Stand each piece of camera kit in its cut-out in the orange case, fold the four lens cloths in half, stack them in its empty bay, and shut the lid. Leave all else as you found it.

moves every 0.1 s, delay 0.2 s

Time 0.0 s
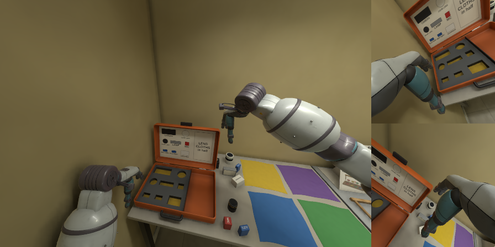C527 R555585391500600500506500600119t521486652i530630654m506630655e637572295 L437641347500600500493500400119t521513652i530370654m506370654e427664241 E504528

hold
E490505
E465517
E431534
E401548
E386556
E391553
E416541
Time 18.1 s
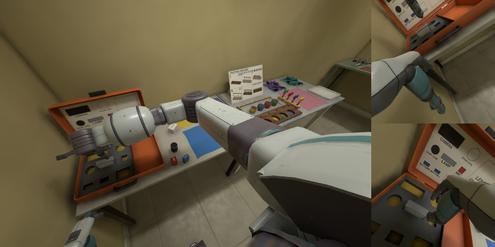C545 R395646345500600500454500589042t521527653i530589654m505590654e520579360 L406678260500600500543500410119t521514652i530370654m506370654e464646136 E468545

R545498529500493499500
R545499529499493499500
R545499530499493500500
R545499531499493500500
R545498530500493500500
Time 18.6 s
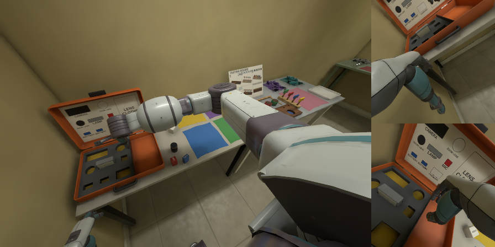C545 R418644360500600500442500581042t521527653i530589654m505590654e549573366 L406678260500600500543500410119t521514652i530370654m506370654e464646136 E468545

R545498530500492500500
R544500531500491500500
R543501533500491500500
R541504535499491500500
R539506536499491500500
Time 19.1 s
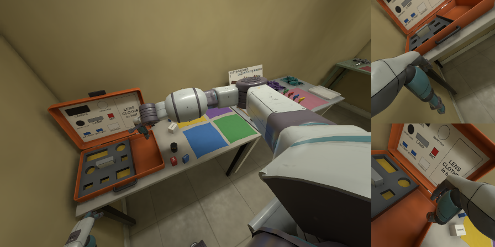C545 R441644375500600501431500572042t521527653i530589654m505590654e576566365 L406678260500600500543500410119t521514652i530370654m506370654e463646136 E468545

R538509538499490500500
R537511538500490500500
R536511539500490500500
R534510538500489500500
R530508535500490500500e514488496
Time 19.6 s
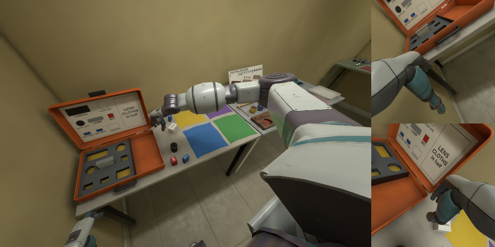C545 R460648394500600500420500559042t521527653i530589654m505590654e592561360 L406678260500600500543500410119t521514652i530370654m506370654e463646136 E468545

R526508529500492500500
R519506521500494500500
R514505514500496500500
R507501508500498500500
hold
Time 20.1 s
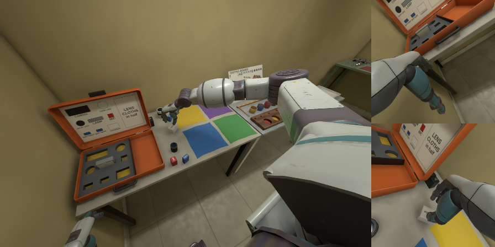C545 R473652409500600500412500547042t521527653i530589654m505590654e597558359 L406679260500600500543500410119t521514652i530370654m506370654e463646136 E468545

hold
hold
hold
R500503500t500498500i500502500m500502500
R500506500t500494500i500506500m500505500
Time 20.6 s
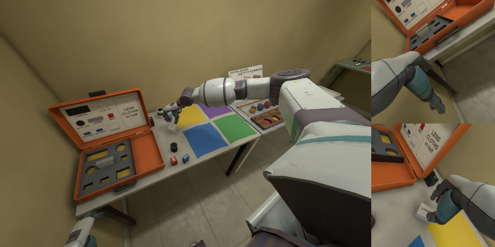C545 R474652410500600500411500546042t521527653i530589654m505590654e598558359 L406679260500600500543500410119t521514652i530370654m506370654e463646136 E468545

R500509500t500491500i500509500m500508500
R500511501500499500500t500491500i500509500m500509500
R500514501
R500516501
R500516501
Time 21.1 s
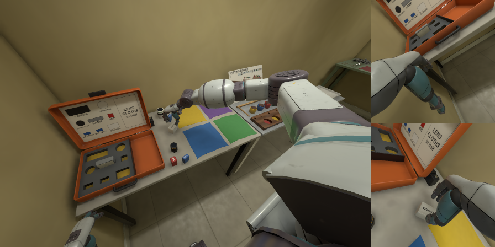C545 R474657411500600500411500545062t521517653i530599655m505600654e596560359 L406678260500600500543500410119t521514652i530370654m506370654e463646136 E468545

R500515501
R499515501
R499515500
R499514501
R500511501
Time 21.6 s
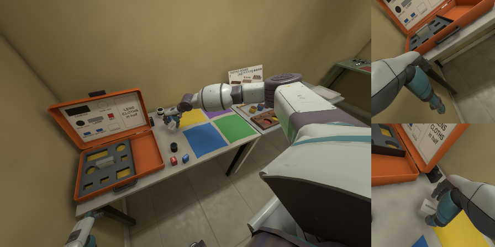C545 R474665411500600500411500545063t521516653i530600654m505600654e594564360 L406678260500600500543500410119t521514652i530370654m506370654e463646136 E468545

R500509501
R500506500
R500503500
hold
hold
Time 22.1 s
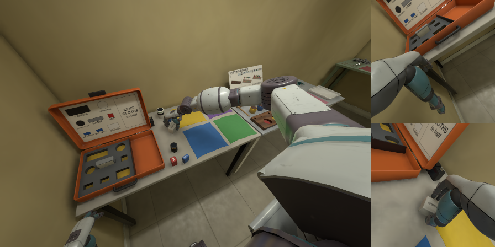C545 R474669411500600500411500545063t521516653i530600654m505600654e593566360 L406678260500600500543500410119t521514652i530370654m506370654e463646136 E468545

Rt500505500i500497500m500497500
Rt500509500i500493500m500493500
Rt500512500i500490500m500490500
Rt500511500i500489500m500489500
Rt500498500i500489500m500489500
R500500500t500498500i500497500m500497500
Rt501506498m501501499
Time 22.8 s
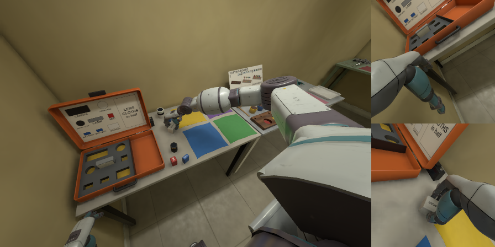C545 R474669411500600500411500545043t521526654i530590655m505590654e593565360 L406678260500600500543500410119t521514652i530370654m506370654e463646136 E468545

Rt501516497i500498499m501502499
Rt501520496i499494498m500499499
Rt501515497i499491498m500496499
Rt501514498i500489498m500493499
Ri500488498
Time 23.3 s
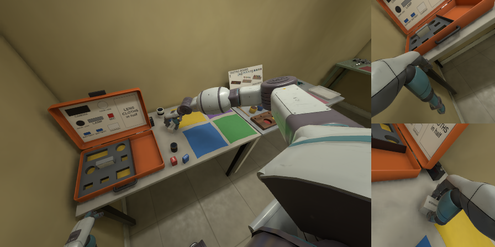C545 R474669411500600500411500545041t521529652i530590655m506591654e593565360 L406678260500600500543500410119t521514652i530370654m506370654e463646136 E468545

hold
Rt501516497i500490498m500495499
hold
hold
R500492500
R500482500500501500500
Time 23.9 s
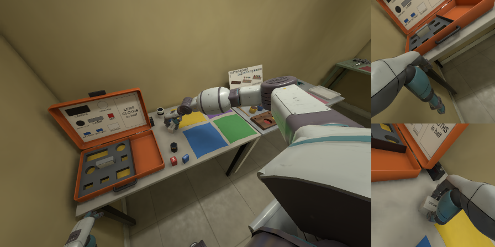C545 R474669411500600500411500545041t521527653i530588655m506589654e593565360 L406678260500600500543500410119t521514652i530370654m506370654e463646136 E468545

R500469500500503500500e507485501
R499463498500504500500e509482500
R493459489500504500500
R486461479500504500500
R480474469500508499500
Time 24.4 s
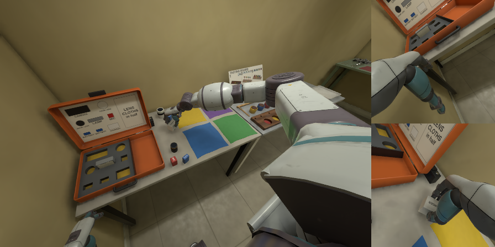C545 R473654410499600500413499550041t521527653i530588655m506589654e597559359 L406678260500600500543500410119t521514652i530370654m506370654e463646136 E468545

R475486463500511500500
R472495459500511500500
R472498457500510500500
R471498456500509500500
R471498456500509500500e475511507
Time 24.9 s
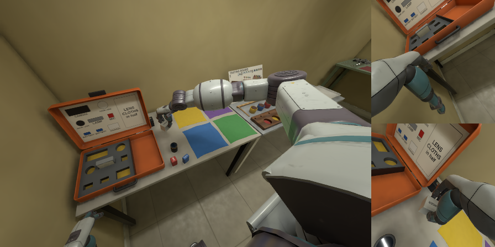C545 R463646393500600500421500562041t521527653i530588655m506589654e593561360 L406678260500600500543500410119t521514652i530370654m506370654e464646136 E468545

R471499456500509500500e471511508
R471499456500509500500e468512507
R471499455500508500500
R471497456500508500500
R472500455499509499500
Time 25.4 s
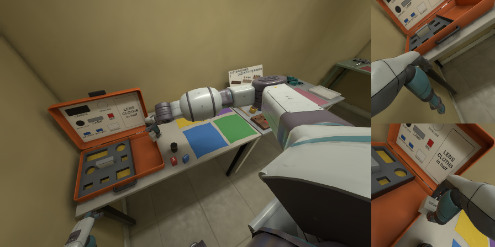C545 R448646371500600500432500574041t521527653i530588655m506589654e578568363 L406678260500600500543500410119t521514652i530370654m506370654e463646136 E468545

R472498456500509499500t503516497
R471498456500509500500
R471499456500510500500
R471502457500510500500
R470504459500509500500
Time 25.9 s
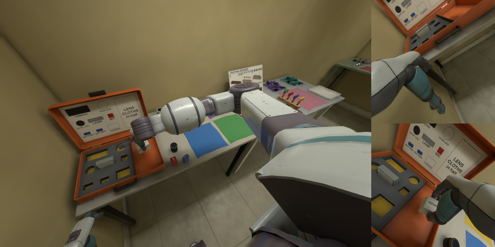C545 R434645349500600500445500583041t522527653i530588655m506589654e556577364 L406678260500600500543500410119t521514652i530370654m506370654e463646136 E468545

R468511462500507499500
R467516466500504499500
R470519473500503500500
R475519479500503500500
R481515485e472502494
